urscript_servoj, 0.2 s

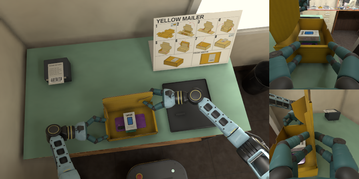R joints 24 17 -40 74 103 -49 6, 499 52 135, 16 95 -26, 99 -17 0, 4, tips 18 -17 128, 19 4 127, -19 7 128, -19 -11 129. L joints 16 29 0 48 97 -103 -27, 410 266 66, -1 -96 -28, -100 1 0, 62, tips 18 39 131, 19 -39 131, -19 -39 131, -19 39 131. Torso joints 794. Base. Camera 237 163 1104, 31 -7 -95, -17 -99 1
servoj([0.4216, 0.2959, -0.6944, 1.2931, 1.7967, -0.8626, 0.0969]) # right
rq_move(245) # right
set_thumb([0.018, -0.017, 0.128]) # right
set_index([0.019, 0.004, 0.127]) # right
set_middle([-0.019, 0.007, 0.128]) # right
set_ring([-0.019, -0.011, 0.129]) # right
servoj([0.2738, 0.5076, -0.0012, 0.8320, 1.6926, -1.7967, -0.4731]) # left
rq_move(115) # left
set_thumb([0.018, 0.039, 0.131]) # left
set_index([0.019, -0.039, 0.131]) # left
set_middle([-0.019, -0.039, 0.131]) # left
set_ring([-0.019, 0.039, 0.131]) # left
set_torso([0.794])
set_base([0.000, 0.000, 0.0000])

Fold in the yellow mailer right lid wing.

servoj([0.4224, 0.2957, -0.6950, 1.2951, 1.7951, -0.8606, 0.0991]) # right
rq_move(255) # right
set_thumb([0.018, -0.011, 0.126]) # right
set_index([0.019, -0.007, 0.120]) # right
set_middle([-0.019, -0.007, 0.120]) # right
set_ring([-0.019, 0.008, 0.120]) # right
servoj([0.2766, 0.5075, 0.0001, 0.8281, 1.6900, -1.7978, -0.4743]) # left
rq_move(104) # left
set_thumb([0.014, 0.040, 0.132]) # left
set_index([0.019, -0.043, 0.130]) # left
set_torso([0.793])
set_base([0.000, 0.000, 0.0003])
